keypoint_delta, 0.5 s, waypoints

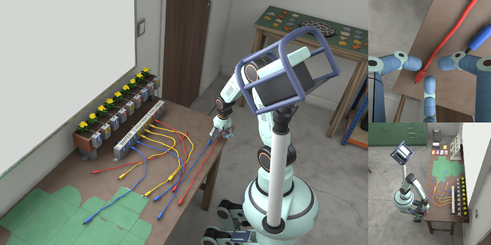R 290 1211 1311, 7 99 12, -88 1 48, 27, tips 0 -21 132, 19 10 133, -19 11 133. Base. Camera 1228, 5 65 75, 100 -8 0

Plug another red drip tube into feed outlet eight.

R502506516504500499497500504t500500500i500500500m500500500
